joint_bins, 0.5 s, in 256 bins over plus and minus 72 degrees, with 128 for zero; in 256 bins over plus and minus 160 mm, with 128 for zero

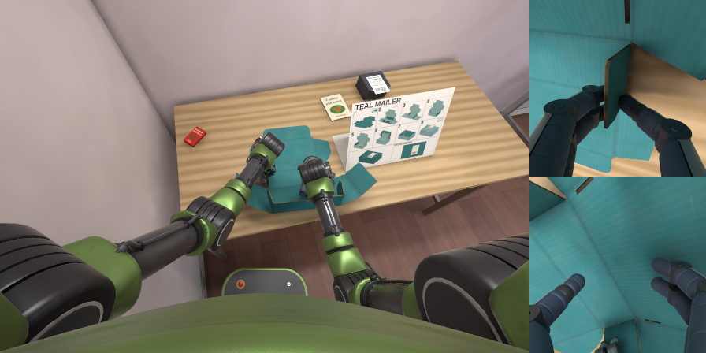R joints -12 -4 94 -20 -54 -148, 496 -164 864, 0 0 -100, -97 23 0, 70, tips 0 -44 146, 12 43 147, -12 43 146. L joints -28 24 53 -24 -88 -50, 559 -7 832, 13 -25 -96, -9 96 -26, 1, tips 0 9 147, 12 -9 148, -12 -9 147. Torso joints 762. Base. Head 0 64. Camera 95 -1 1747, 44 0 -90, 0 -100 0

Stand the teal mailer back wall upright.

117 134 122 119 122 145 108 128 133 127 128 123 128 128 123 128 136 127 129 126 133 116 0 128 117 122 128 137 125 128 136 125 128 128 128 128 128 128
